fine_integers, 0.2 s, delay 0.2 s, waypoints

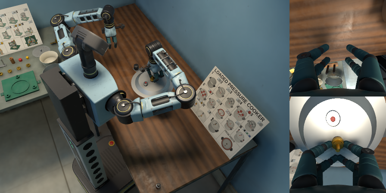R 395 -82 214, 8 -1 -100, 13 99 0, 22, tips 19 -19 130, 19 19 131, -19 5 126, -19 -5 126. L 364 295 233, 0 0 -100, -41 -91 0, 39, tips 18 28 131, 19 -28 131, -19 -27 131, -19 27 131. Base. Camera -290 -797 1282, 40 47 -78, 76 -65 0
39530,-8162,21362,2030,30521,-21,2183,1880,-1875,13014,1857,1928,13094,-1857,472,12583,-1857,-500,12577,36379,29539,23277,-30698,6532,39,3937,1799,2772,13129,1857,-2785,13102,-1857,-2749,13115,-1857,2734,13089,0,0,0

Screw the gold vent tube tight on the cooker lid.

39309,-8568,21418,6335,29942,-213,753,1888,1091,11523,1857,-2269,10293,-1857,-2102,10754,-1857,2077,10752,36371,29585,23263,-30650,6515,34,3957,1802,2769,13132,1857,-2762,13101,-1857,-2733,13120,-1857,2723,13116,14,-3,6
